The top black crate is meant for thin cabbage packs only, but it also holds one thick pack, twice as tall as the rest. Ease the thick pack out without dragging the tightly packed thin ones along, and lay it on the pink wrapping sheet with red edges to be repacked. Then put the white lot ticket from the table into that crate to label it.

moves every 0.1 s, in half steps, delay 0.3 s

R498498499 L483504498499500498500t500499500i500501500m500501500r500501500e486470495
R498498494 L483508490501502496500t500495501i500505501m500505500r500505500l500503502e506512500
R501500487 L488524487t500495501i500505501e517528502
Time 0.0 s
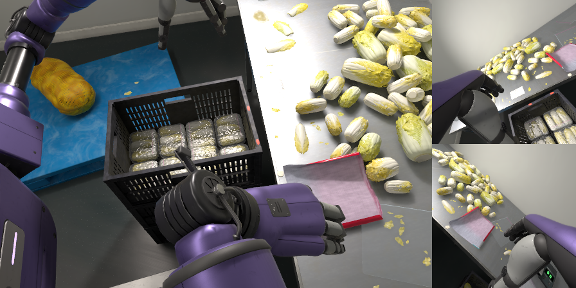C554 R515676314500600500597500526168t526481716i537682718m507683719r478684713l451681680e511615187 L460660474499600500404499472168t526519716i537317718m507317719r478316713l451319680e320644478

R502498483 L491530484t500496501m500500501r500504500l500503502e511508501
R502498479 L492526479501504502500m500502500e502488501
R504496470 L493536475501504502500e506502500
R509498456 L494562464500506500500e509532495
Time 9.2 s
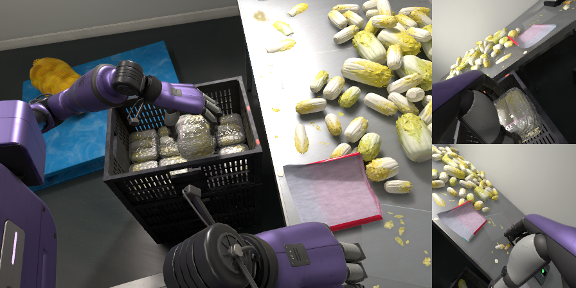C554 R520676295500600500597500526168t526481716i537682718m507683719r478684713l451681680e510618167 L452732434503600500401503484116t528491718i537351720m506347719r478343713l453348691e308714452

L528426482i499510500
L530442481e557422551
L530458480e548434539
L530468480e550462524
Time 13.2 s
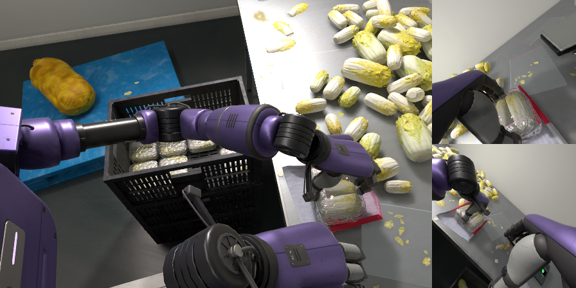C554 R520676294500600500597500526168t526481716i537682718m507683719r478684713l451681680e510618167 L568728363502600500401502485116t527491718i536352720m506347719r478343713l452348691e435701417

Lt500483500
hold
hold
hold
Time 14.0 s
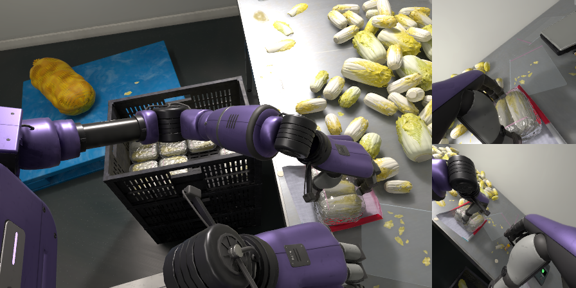C554 R520676294500600500597500526168t526481716i537682718m507683719r478684713l451681680e510618167 L568728363502600500401502485115t527491718i536352720m506347719r478343713l452348691e435700417

hold
hold
hold
hold
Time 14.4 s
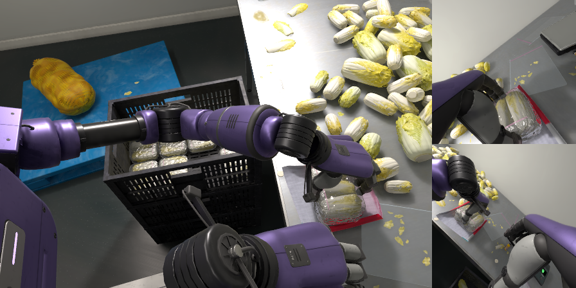C554 R520676294500600500597500526168t526481716i537682718m507683719r478684713l451681680e510618167 L568728363502600500401502485115t528491718i536352720m506347719r478343713l452348691e435700417

hold
hold
L498502499t499488501i500504501m501502500r500499500l499497499
Lt499504502i500489502m501490501r500490501l499487496
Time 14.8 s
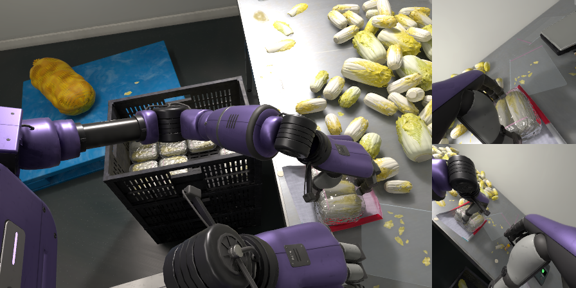C554 R520676294500600500597500526168t526481716i537682718m507683719r478684713l451681680e510618167 L568728363502600500401501484115t528491718i536352720m506347719r478343713l452348691e435700417

L496496501t498518500i500478500m501480500r500484500l500484495
L496484501t499519498m500481499r500484500l500482493
L498468501t500515498i500485498
L498450501t500506499l499493497
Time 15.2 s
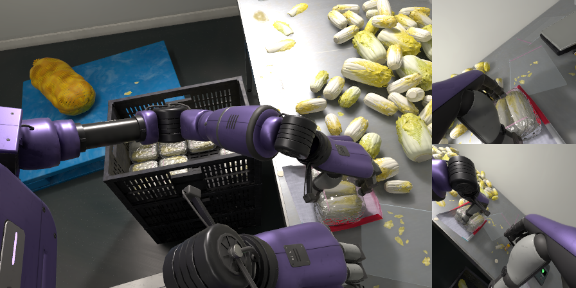C554 R520675294500600500597500526168t526481716i537682718m507683719r478684713l451681680e510618167 L568728363502600500401501484135t527499720i536339721m507336720r478333714l452336687e435701417

L497440503m500499500
L496438509t500499500
L498438515e520460499
L497438519
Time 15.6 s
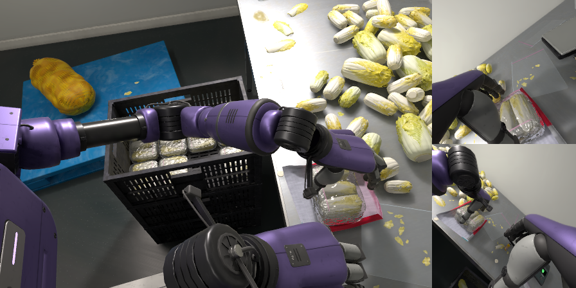C554 R520675294500600500597500526168t526481716i537682718m507683719r478684713l451681680e510618167 L568719363502600499401502484163t526513718i537324719m507324719r478324713l451324682e437697417

L495442520
L496456516
L497470511
hold
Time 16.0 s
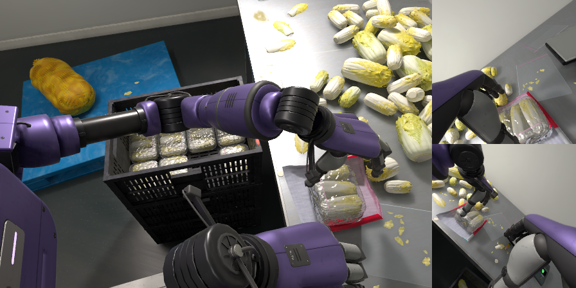C554 R520675294500600500597500526168t526481716i537682718m507683719r478684713l451681680e510618167 L567706367502600500401502484163t526512718i537323719m507324719r478323713l451324682e439689419

L498494501
hold
hold
L488500518t500491500i500508500m500509500r500507500l500502501
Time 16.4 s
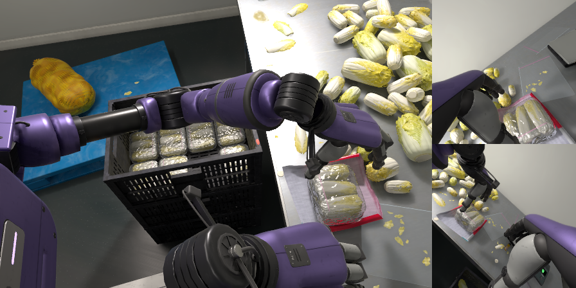C554 R520676294500600500597500526168t526481716i537682718m507683719r478684713l451681680e510618167 L567702369502600499401501485163t526512718i537323719m507324719r478323713l451324682e440687420

L479500539501500498500t500488500i500512500m500513500r500511500l500504502
L469502562499498496500t500489500i500511500m500513500r500511500l500504502
L463504578499498496500t500489500i500511500m500512501r500511500l500504502
L458504590499498496500t499489500i500511500m500512500r500511500l500504502
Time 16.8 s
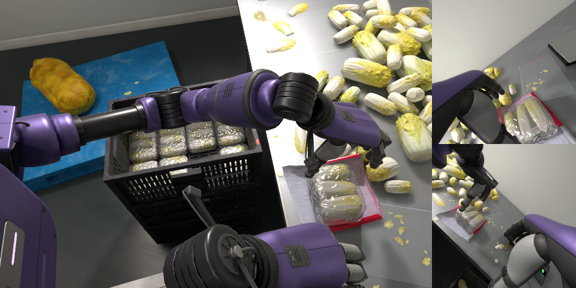C554 R521676294500600500597500526168t526481716i537682718m507683719r478684713l451681680e510618167 L565702373502600501401503485145t527504718i536332720m507332719r479330713l451326683e437688423

L455506595499498498500t500489500i500511500m500512500r500511500l500504502
L454506597499498498500t500490500i500511500m500511500r500511500l500505502e442508555
L454506599501498498500t500491500i500504500m500505500r500504500l500507503
L454506599501498498500t500498500i500504500m500504500r499505500l500506502
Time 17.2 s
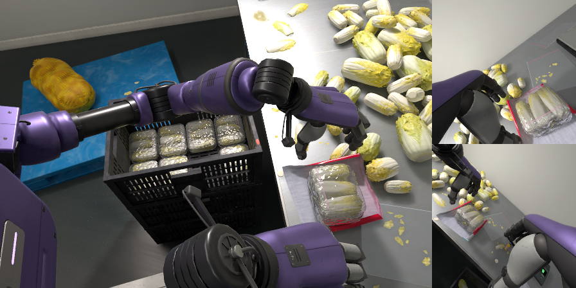C554 R520675294500600500597500526168t526481716i537682718m507683719r478684713l451681680e510618167 L557704392507600501402507483116t526490718i536347720m507348719r479345713l451331686e424693436

L454504599499498498500t500498500i500503500r499504500l501509503
L454504597499498498500t500502500i501500500m500501500l500513502
L454506599501498498500t500496500i500502500m500501500
L454508597501498498500t500498500l500504500
